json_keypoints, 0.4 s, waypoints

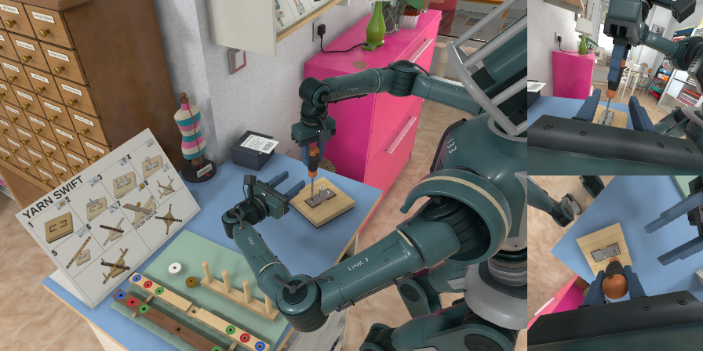R 462 72 203, 1 -1 -100, 39 92 0, 33. L 467 160 181, -9 -100 2, -100 9 0, 50. Base. Camera -50 834 909, 52 -57 -64, -77 -64 -6
{"right": {"points": [460.8, 72.4, 323.3, 451.6, 47.2, 203.3, 472.2, 95.9, 203.2]}, "left": {"points": [477.4, 279.1, 177.9, 431.8, 162.8, 180.6, 501.5, 156.5, 180.5]}, "base": [0.0, 0.0, 0.000]}

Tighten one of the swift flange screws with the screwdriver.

{"right": {"points": [464.2, 73.6, 321.2, 454.3, 69.3, 201.2, 473.7, 74.8, 201.1]}, "left": {"points": [477.6, 279.4, 178.1, 431.8, 163.1, 180.8, 501.6, 156.8, 180.7]}, "base": [-0.1, 0.0, 0.000]}
